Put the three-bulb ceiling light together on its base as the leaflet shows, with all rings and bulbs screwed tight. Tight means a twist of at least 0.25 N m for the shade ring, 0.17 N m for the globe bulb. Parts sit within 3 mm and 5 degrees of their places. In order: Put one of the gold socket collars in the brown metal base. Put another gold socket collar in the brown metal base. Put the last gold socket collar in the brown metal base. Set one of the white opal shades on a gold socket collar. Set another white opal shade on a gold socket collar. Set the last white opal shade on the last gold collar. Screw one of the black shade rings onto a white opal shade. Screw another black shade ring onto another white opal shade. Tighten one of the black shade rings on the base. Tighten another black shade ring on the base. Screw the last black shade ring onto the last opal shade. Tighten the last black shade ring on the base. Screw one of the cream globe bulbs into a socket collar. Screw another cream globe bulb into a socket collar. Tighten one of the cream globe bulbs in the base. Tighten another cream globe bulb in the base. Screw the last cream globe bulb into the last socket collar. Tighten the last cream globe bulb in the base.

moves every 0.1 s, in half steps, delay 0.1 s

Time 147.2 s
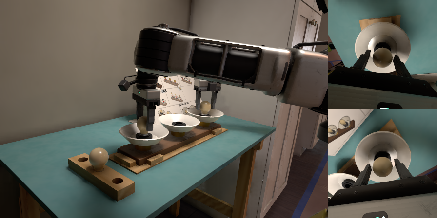C515 R551567509500600500588500548066e622520499 L488567437499600500441500581066e499504367

R502500500500380500500 L500500500500380500500
R500500500502380500500 L500500500500380500500
R500500500502380500500e500492502 L500502500500380500500e502490500
R500500500500380500500 L500500500500380502500
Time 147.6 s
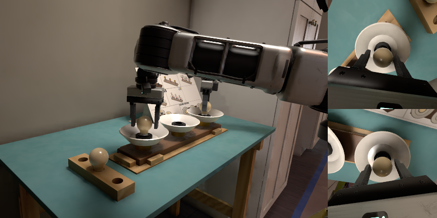C515 R551567509500600500517500599066e622519500 L488567437500600500400500504066e499503367

R500500500500380500500 L500498500500380502500
R500500500500380500500 L500500500500380500500
R500500500500380500500e502494500 L500502500500380500500
R500500500500380500500 L500500500500380502500
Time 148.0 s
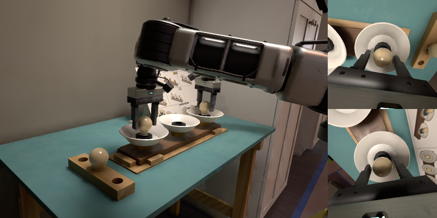C515 R551567509500600500442500581066e623518500 L488567437500600500427500432066e499501367

R500500500502380500500 L500500500500380502500
R500502500502384500500 L500500500500384500500
R500500500500406500500 L500500500500406500500
R500500500500434500477e498492502 L500500500500434500478
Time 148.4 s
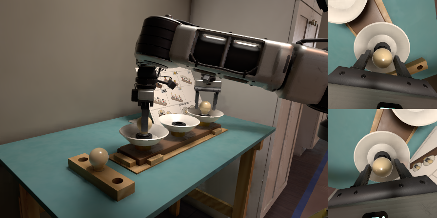C515 R551567509500600500400500495066e623517500 L488567437500600500518500402066e500500367

R500500500500464500500 L500500500500464500500e502494500
hold
hold
R500498500500508500500 L498500500500508500500
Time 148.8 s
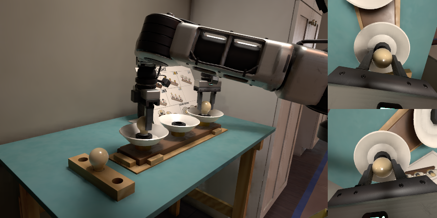C515 R551568509500600500407500464050e623516500 L489567437500600500548500412050e500499368

R500498500500544500492 L500500500500544500492
R500498500500584500500 L500500500500584500500
R500498500500604500500 L500500500500604500500
R500498500500606500500 L498500500500608500500
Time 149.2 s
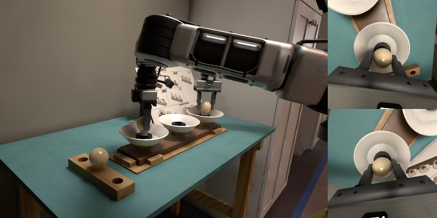C515 R551568509500600500400500496050e623516500 L489567437500600500518500402050e500500367

R500498500500606500500 L498500500500606498500
R500498500500608500500 L500500500500606500500
R500498500500608500500 L500500500500606500500e500502502
R500498500500606500500e500498500 L500500502500608500500
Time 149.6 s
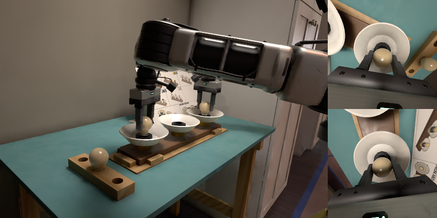C515 R551568509500600500427500569050e622518500 L489567437500600500442500419050e499502367

R500498500500606500500 L500500502500608500500
R500498500500608500500 L500500502500606498500
R500498500500608500500 L500500502500606498500
R500498500500606500500e502498500 L500500502500608498500
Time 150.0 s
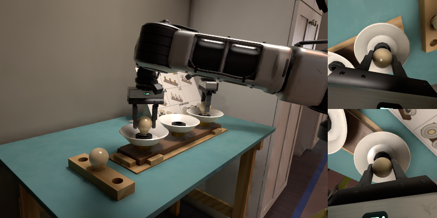C515 R551568509500600500499500600050e622519500 L488567437500600499401500485050e499503367

R500498500500606500500 L502500502500608498500
R500498500500606500500 L502500502500606498500
R500498498500606500500 L502500502500606498500
R500498498500608500500 L502500502500608498500e500502500
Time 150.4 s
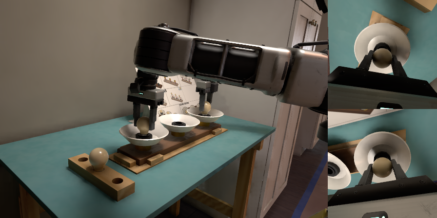C515 R551568509500600500570500571050e622519500 L488567437499600500420499561050e499504366

R500498498500608500500 L502500502500608498500
R500498498500606500500 L504500500498606498500
R500498498500606500500e502500500 L504500500498606498500
R500498498500602500500 L504500500498602498500
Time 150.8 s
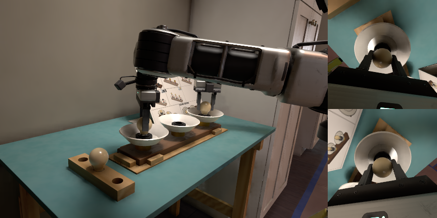C515 R551568509500600500600500499050e622521499 L488567437499600500488499599050e499505366

R500498498500574500500 L504500500498576498500
R500498498500544500500 L502500500498544500500
R498498498500520500500 L502500500498520500500
L502500498498508500500
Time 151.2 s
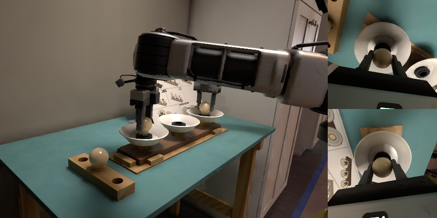C515 R551568509500600500585500447050e622521499 L488568437500600500542500591050e499506366

hold
hold
R500498498500502500516 L502500500498502500516
hold
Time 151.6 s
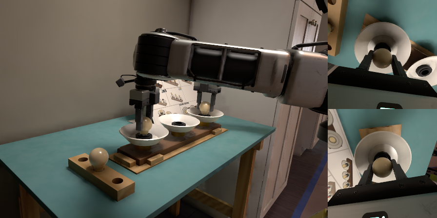C515 R551568509500600500583500445050e622521499 L488568437500600500544500590050e499506366

hold
R500500500 L500500498
R500490502 L500486500
R500468500 L500464500
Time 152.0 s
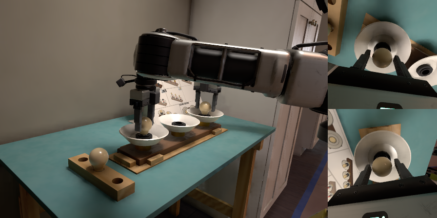C515 R551568509500600500583500444066e622521499 L488568437500600500545500589066e499506367

R500442500 L496442496500484500500
R500418500 L491428487500458500500e501460486
R500416500 L480428474500434500503e500456476
R500432498 L470446459500418500500
